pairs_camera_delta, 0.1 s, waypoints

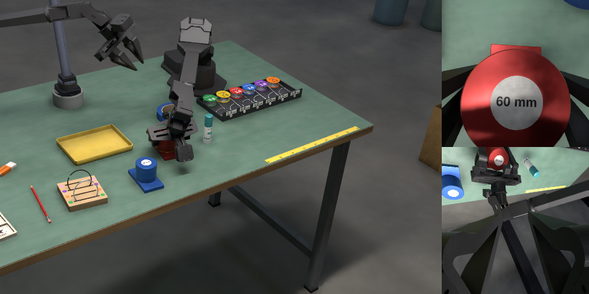R -235 -236 1843, 64 69 33, 52 -71 47, 30. L -172 -15 2000, -32 39 86, 89 -18 42, 66. Camera 1089, 8 -84 -54

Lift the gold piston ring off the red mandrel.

R: position x=+0 y=+1 z=+0 rotation rx=+0.1 ry=-0.1 rz=+0.3 | L: position x=+2 y=+3 z=+0 rotation rx=+0.1 ry=+0.0 rz=-0.1
